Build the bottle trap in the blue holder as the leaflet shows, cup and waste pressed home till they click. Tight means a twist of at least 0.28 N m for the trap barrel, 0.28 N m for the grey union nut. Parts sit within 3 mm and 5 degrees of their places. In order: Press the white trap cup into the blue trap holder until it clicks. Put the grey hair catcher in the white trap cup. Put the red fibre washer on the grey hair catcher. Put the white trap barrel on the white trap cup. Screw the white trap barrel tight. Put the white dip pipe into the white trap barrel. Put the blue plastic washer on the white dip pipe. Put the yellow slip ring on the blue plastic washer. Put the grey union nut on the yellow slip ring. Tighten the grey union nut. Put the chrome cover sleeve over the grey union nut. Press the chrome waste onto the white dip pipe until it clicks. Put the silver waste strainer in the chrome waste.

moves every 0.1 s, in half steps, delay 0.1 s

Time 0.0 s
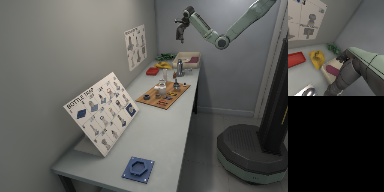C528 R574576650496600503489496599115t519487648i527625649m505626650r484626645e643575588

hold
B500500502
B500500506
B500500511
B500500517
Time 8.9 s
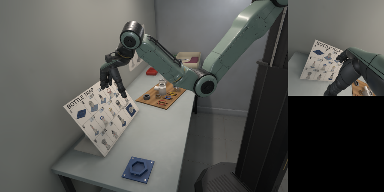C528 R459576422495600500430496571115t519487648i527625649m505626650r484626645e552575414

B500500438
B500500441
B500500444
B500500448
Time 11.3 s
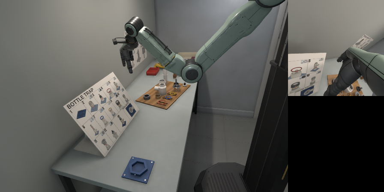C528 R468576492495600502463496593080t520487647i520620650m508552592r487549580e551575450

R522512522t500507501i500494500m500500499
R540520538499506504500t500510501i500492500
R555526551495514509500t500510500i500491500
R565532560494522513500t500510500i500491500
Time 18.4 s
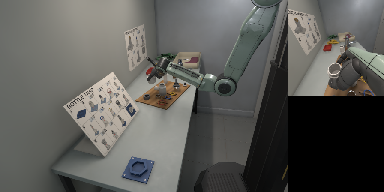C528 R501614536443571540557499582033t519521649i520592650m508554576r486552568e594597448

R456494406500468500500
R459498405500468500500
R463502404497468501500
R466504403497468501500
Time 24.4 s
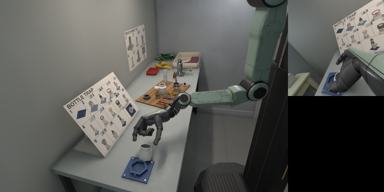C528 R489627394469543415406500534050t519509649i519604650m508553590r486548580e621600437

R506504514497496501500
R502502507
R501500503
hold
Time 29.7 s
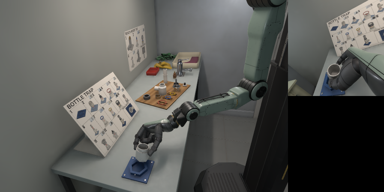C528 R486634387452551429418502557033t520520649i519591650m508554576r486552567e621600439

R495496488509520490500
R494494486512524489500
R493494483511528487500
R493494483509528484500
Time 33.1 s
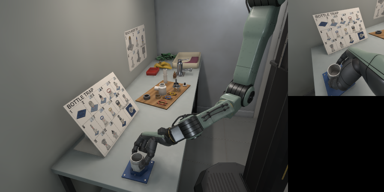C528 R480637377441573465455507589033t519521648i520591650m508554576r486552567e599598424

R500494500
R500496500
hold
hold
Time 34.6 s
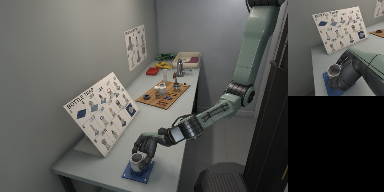C528 R480639377441572464454507589033t519520649i520591650m508554576r486552567e599598424

hold
hold
R500506500t503531493i504470493
R501514498t504535491i505466491
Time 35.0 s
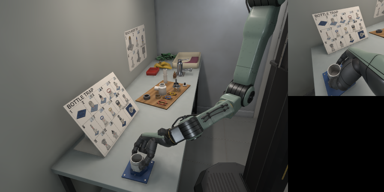C528 R480639377441572464454507589033t519520649i520591650m508554576r486552567e599598424

R501516498t504536490i505465490
R501516498
R500522500
R498526499
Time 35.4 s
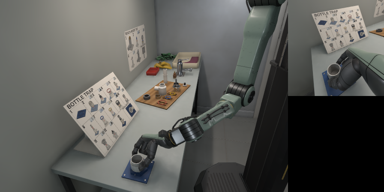C528 R480641377440571464454507589032t521521648i521592650m508554576r486552567e599598424

R499530497
R497532497
R494532494
R492532493
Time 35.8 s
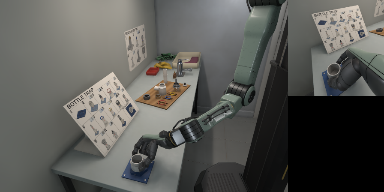C528 R480641377440571463454507589033t522521648i521591650m508554576r486552567e599598424

R490534493
R488534492
hold
hold
R490528493
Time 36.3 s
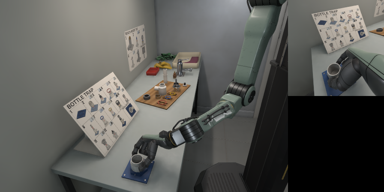C528 R480641377440571463454507589033t522521648i521591649m508554576r486552567e598598424

R494522494
R495516494
R497510495
R499504497
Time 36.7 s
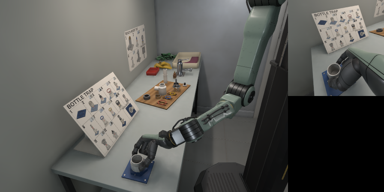C528 R480641377440571464454507589033t521521648i521591649m508554576r486552567e599598424

R501500498
R501496498
R503492499
hold
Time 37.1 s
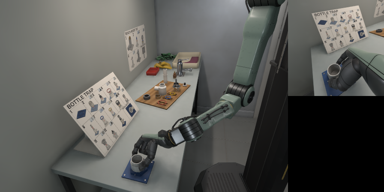C528 R480640377441572464454507589033t520521648i520591650m508554576r486552567e599598424

hold
R503496499t502527494i503473494
R501500498t501509499i501491499
Rt500499500i501500500
Ri501500500
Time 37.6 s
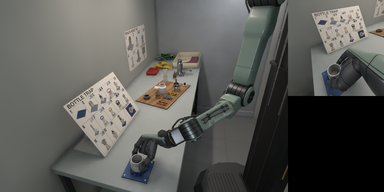C528 R480640377441572464455507589033t520520648i520592650m508554576r486552567e599598424

Rt500499500i500500499
R500498500i499500500
R504492501t500497500i500501500
R509482505t500493500i500505501m500499504r500498503
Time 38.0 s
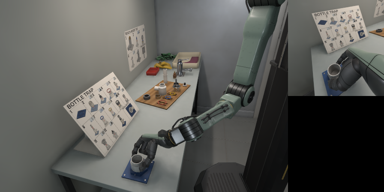C528 R480640377441572464454507589037t520518648i520595650m508554576r486552567e599598424

R517466507t500491500i500510500m500499507r500497507
R520456509t500494500i500508500m500500507r500497508
R520458509t500498500i500502500m500500507r500499507
R515466507i500498500m500500506r500499505
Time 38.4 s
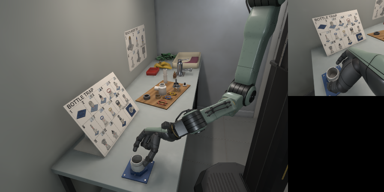C528 R484632378441572464454507589049t520510648i520604650m508553583r486549575e602598426

R508480502m500499505
R504492501m500500503r500500502
hold
hold
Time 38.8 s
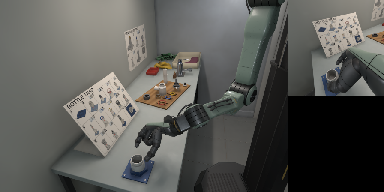C528 R485628379441572464454507589048t520510648i520602650m508552589r486548579e603599427

hold
R501490517t500505500i500496500
R501482538t500508500i500493500
R503480564500504500500t500511500i500490500
R504482581500508500500t500511500i500490500
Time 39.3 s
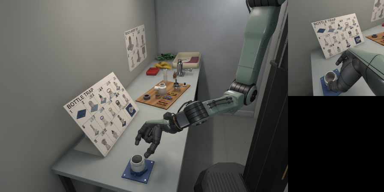C528 R486626383441572464454507589042t520515648i520598650m508553589r486548580e605599429

R506488594500512500500t500510500i500490500
R508490601502514501500t500509500i500494500
R512490602502514501500t500505499i500492499m500500499r500500499
R514492603502514501500t500497500i500499500m499500500r501500500
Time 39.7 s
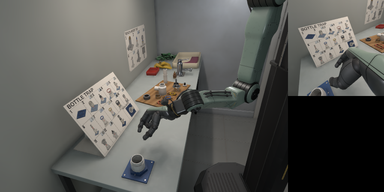C528 R487623403439572468461507592023t520527648i520586650m508553589r486549580e611600434

R514494603502516501500t500498500i500498500m500500501
R515494604502516501500m500500501r500500501
R520496603504516501500t501514498i502486497m500500498r500500498
R522496602504518501500t500500501i499500500m499500500r499500500
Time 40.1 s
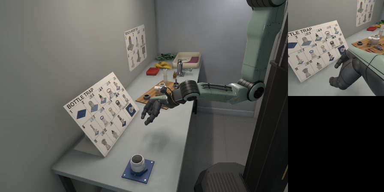C528 R490621427436573475471507595022t519527648i520583650m508552590r487548580e619600438

R523496600502518501500t499500501i499503501m500500501r500500501
R525498600502518501500r500500501
R527496601504518501500
R529498599502520501500
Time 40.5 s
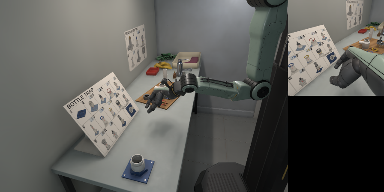C528 R495620450433572484483506598018t519530649i520582650m508552590r487548580e625599438

R532498598502520501500
R534500599504518499500
R536502597503520499500
R539500596502520501500
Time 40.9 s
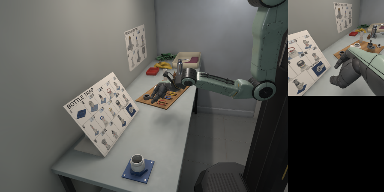C528 R502620472432573494496505600018t519530649i520582650m508552590r487548580e629599435

R541500595504520499500
R541500595504520499500
R544500594503518499500
R546502594503518499500
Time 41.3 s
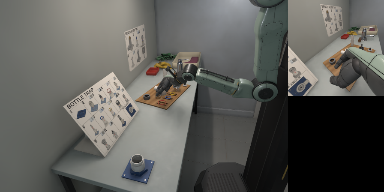C528 R511620494432573504510504599018t519530649i520582650m508552590r487548580e629599432

R548502593502520501500
R549502591503520499500
R551502592503518499500
R553504590503518499500
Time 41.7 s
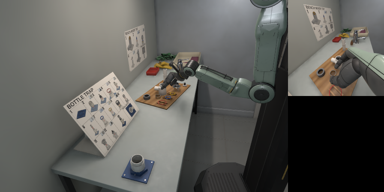C528 R522620515433573513523503597018t519530649i520582650m508552590r487548580e626599429

R556506589503518499500
R556506587503516499500
R558506588503516499500
R558506588503516499500
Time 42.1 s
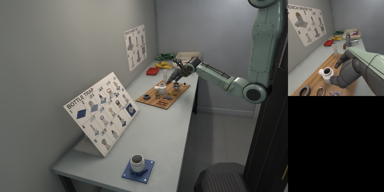C528 R534621535435573521534502594018t519530649i520582650m508552590r487548580e621600430

R559508586503516499500
R559510584503516499500
R556512576503514499500
R548514568501510498500
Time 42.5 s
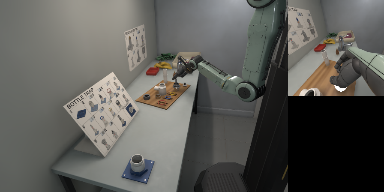C528 R548623554438573529544501590018t519530649i520582650m508552590r487548580e616600436

R536514553501508498500
R523512539
R510512522
R503508511
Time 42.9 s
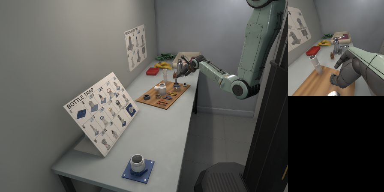C528 R556626566440573533548501588018t519530649i520582650m508552590r487548580e613600441

R501506504
R499502502
hold
hold
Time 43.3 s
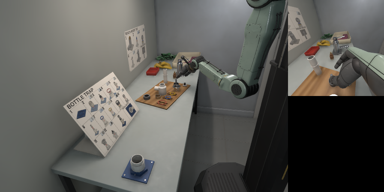C528 R557627568440573533548500587018t519530649i520582650m508552590r487548580e613600442

hold
R481516509
R465532516500502500500
R475534513
R492526504
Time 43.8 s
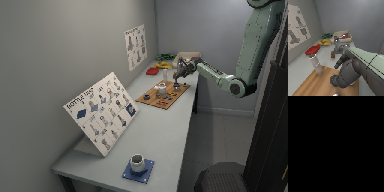C528 R553631570440573533549500587018t519530649i520582650m508552590r487548580e612600445

R501516498
R503506499
hold
hold
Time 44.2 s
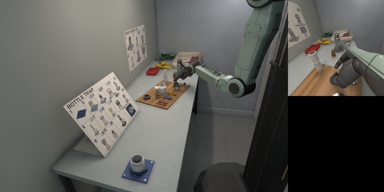C528 R552635570440573534549500587018t519530649i520582650m508552590r487548580e611599446

hold
Rt500505500i500496500
Rt501507500i501495500
Ri501494500
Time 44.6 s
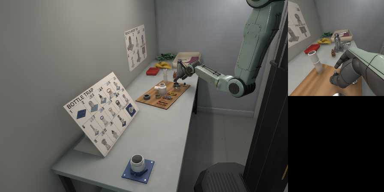C528 R552635570441573534549500587016t519532649i520581650m508552590r487548580e611599446

Rt500505500i500495500
Rt500504500i500495500
Rt500504500i501495500
Rt500505500i501494500
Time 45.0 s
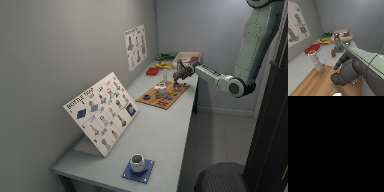C528 R552635570441573534549500587005t520539649i521574650m508552590r487548580e611599446

Rt500505500i501495500
Rt500505500i501494500
R498498499t500503499i500496499m500500499
R499480497t500507497i501492497m500500497r500500497
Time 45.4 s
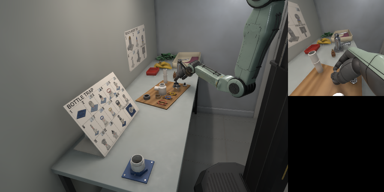C528 R552635570440573534549500587000t520543649i522570651m508552590r487548580e611599446

R497458495t501511496i502489496m500499496r500500496
R488438484500496500500t501512496i502489496m500500496
R479426466500490500500t502512496i502488496m500500496r500500497
R469428446501486498500t502514496i502487495m500500496r500500497
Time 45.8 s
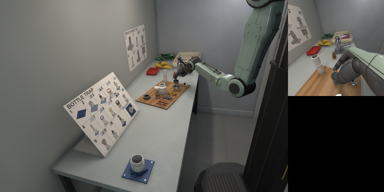C528 R551627568440573533548500587000t519543648i522568650m508552586r487549576e611599445

R459438430500484500500t502515496i502485495m500500496r500500497
R452450420499484502500t502515495m500500496r500501497
R449460415500482500500m500500496r500501497
R450468413500480500500i502485494m500500496r500501497
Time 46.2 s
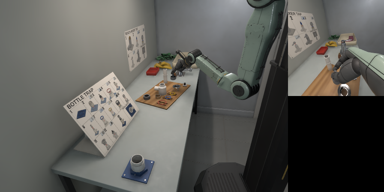C528 R542613554437573527539500592000t519544649i522568650m508552581r487549572e614600440

R451474409499480502500
R450480407499480502500m500501498r500501498
R450484407498480499500
R452486405498478499500
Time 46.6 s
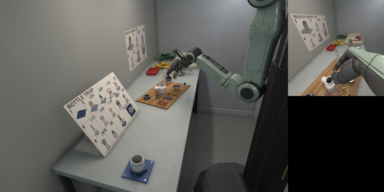C528 R531607533434573519526499596000t519544648i522568650m508553577r487550569e618600434

R452488405499476502500m500501499r500501499
R453492403499476502500
R454494401497478501500
R456498402497478501500
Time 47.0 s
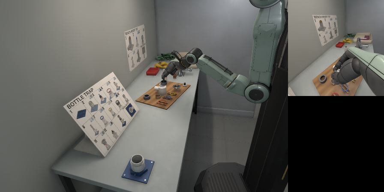C528 R521604512432573508511499599000t519544648i522568650m508554575r487551568e624599431

R457498403499476502500
R458500401498476499500
R458500401498476499500
R458500401499476502500
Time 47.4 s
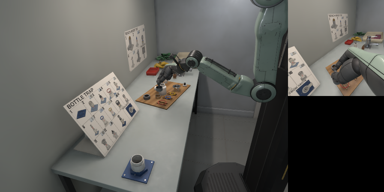C528 R512603490432574497495499600000t519544648i522568650m508554575r487552567e628599432

R461504399497476501500
R463506398498476499500
R462504400500476500500
R463506398497476501500
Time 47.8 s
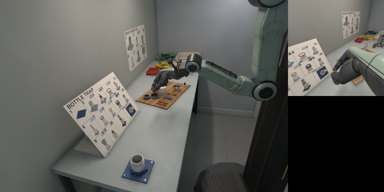C528 R503604467434574486478499598000t519544648i522568650m508554575r487552567e629599435

R465508399497476501500
R466508397498476499500
R466510397498478499500
R467510397497478501500
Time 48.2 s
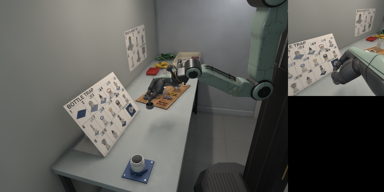C528 R496605444437574475462499593000t519544648i522568650m508554575r487552567e625599438

R470512396499478502500
R470512396500478500500
R472514397498480499500
R472514395498480499500
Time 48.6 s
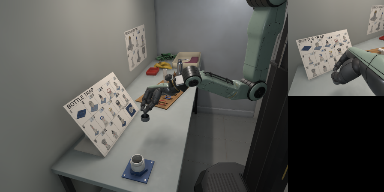C528 R489608421441573466449499586000t519544648i522568650m508554575r487552567e619600438

R472516395498480499500
R476518396498482499500
R478520397500484500500
R480518405499484502500
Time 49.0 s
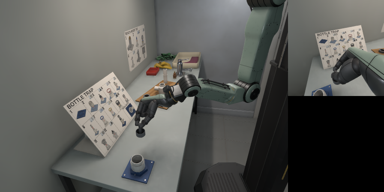C528 R484611398447574458438500578000t519544648i522568650m508554575r487552567e610600434

R482520417497486501500
R488522439498492499500
R494520460t503515495
R498518480
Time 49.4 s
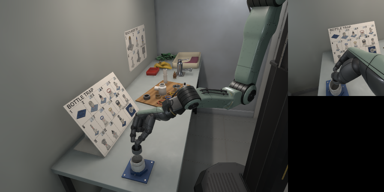C528 R480616380450573453431499572000t519544648i522568650m508554575r487552567e603599429

R499514496
hold
R500502500
hold
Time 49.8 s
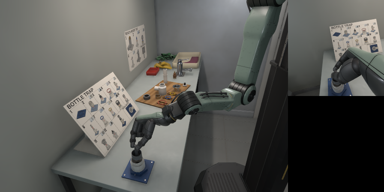C528 R480619377451573453431500572000t520544648i522568650m508554575r487552567e603599429

R500502500
hold
hold
hold
R498506499497500501500
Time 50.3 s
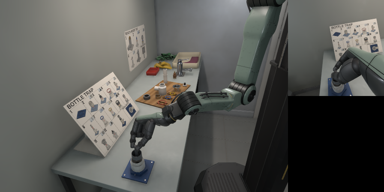C528 R480619377451573453431500572000t520544648i522568650m508554575r487552567e603599429

R497512497496500501500
R497514497
R498512499
R500510500
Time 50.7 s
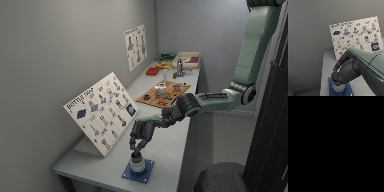C528 R479621377451572451431501572000t520544648i522568650m508554575r487552567e603599429

R502508501
R500506500
R500504500
hold
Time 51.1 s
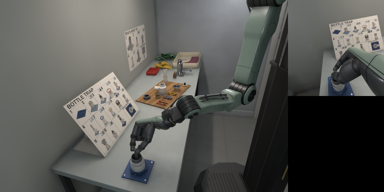C528 R479623377450572451431501572000t520544648i522567650m508554575r487552567e603599429

hold
hold
R500504500
R500510500
R500520500
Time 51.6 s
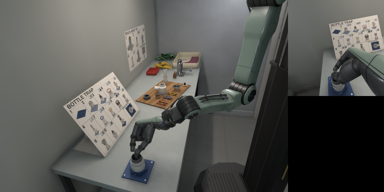C528 R479624377450572451431501572000t520544648i522567650m508554575r487552567e603599429

R500526500498500499500
R500530500
R500528500
R502522501
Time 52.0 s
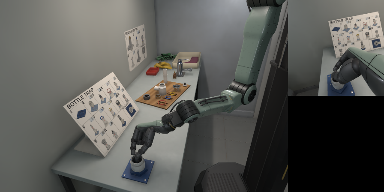C528 R479629377451572451431502572000t520544648i522567650m508554575r487552567e604599430

R502516501
hold
hold
R500502500t502512496i502489496
